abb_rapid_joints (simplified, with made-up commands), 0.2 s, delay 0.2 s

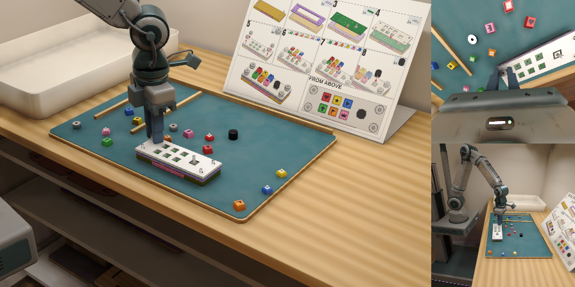R joints -9 16 -35 118 12 50 159, 443 -151 830, 0 1 -100, -21 -98 0, 17. Torso joints 344. Camera -167 -991 1428, 58 63 -52, 73 -68 0
MoveAbsJ [-9.0,15.8,-35.2,117.8,12.1,50.2,159.2], v10, fine, tool0;
g_MoveTo 17.2;
Set_torso [343.7];

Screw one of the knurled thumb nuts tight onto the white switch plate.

MoveAbsJ [-4.2,15.0,-29.5,117.6,9.5,49.9,130.4], v150, fine, tool0;
g_MoveTo 32.2;
